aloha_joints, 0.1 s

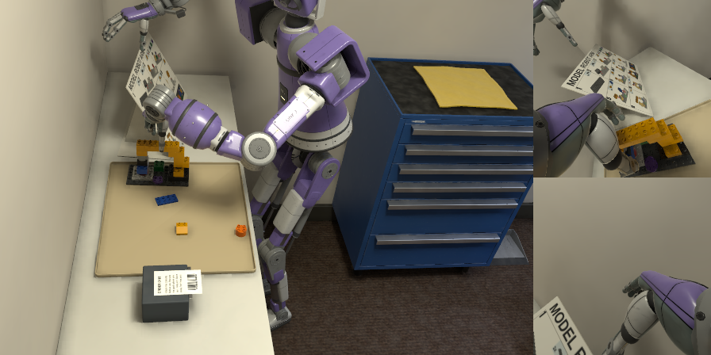R joints 0 113 18 132 47 -46 79, 476 -274 1206, 39 0 -92, 92 0 39, 96, tips 15 -12 123, 21 106 124, 4 106 125, -13 107 122. L joints 69 20 -48 86 81 -87 -48, 463 -1 1018, 1 0 -100, 16 99 0, 71, tips 15 -4 124, 24 -89 125, 6 -89 125, -10 -40 66. Torso joints 509. Base. Camera 905 1318 1990, -42 -66 -62, -88 46 11
[1.206, 0.355, -0.832, 1.506, 1.414, -1.522, -0.844, 0.74, 0.015, -0.004, 0.124, 0.024, -0.089, 0.125, 0.006, -0.089, 0.125, -0.010, -0.040, 0.066, 0.004, 1.973, 0.307, 2.309, 0.824, -0.800, 1.386, 1.00, 0.015, -0.012, 0.123, 0.021, 0.106, 0.124, 0.004, 0.106, 0.125, -0.013, 0.107, 0.122, 0.509, 0.000, 0.000, 0.000]

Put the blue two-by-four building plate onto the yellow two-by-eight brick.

[1.168, 0.408, -0.806, 1.600, 1.355, -1.471, -0.676, 0.74, 0.015, -0.003, 0.124, 0.024, -0.090, 0.125, 0.006, -0.090, 0.125, -0.010, -0.041, 0.065, 0.004, 1.973, 0.307, 2.309, 0.824, -0.801, 1.387, 1.00, 0.015, -0.012, 0.123, 0.021, 0.106, 0.124, 0.004, 0.106, 0.125, -0.013, 0.107, 0.122, 0.509, 0.000, 0.000, 0.000]
